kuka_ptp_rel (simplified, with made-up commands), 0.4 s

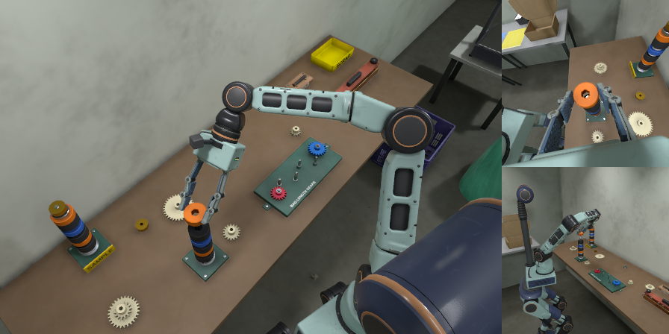R joints 46 42 87 94 1 73 -79, 410 252 294, -28 63 -73, 91 41 0, 54. Torso joints 262. Base. Camera -35 397 1071, 49 -33 -80, -55 -84 1

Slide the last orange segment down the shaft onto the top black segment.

PTP_REL {A1 -0.31, A2 0.99, A3 -1.68, A4 2.81, A5 -1.21, A6 -3.06, A7 -0.88}
GRIP(43.7)
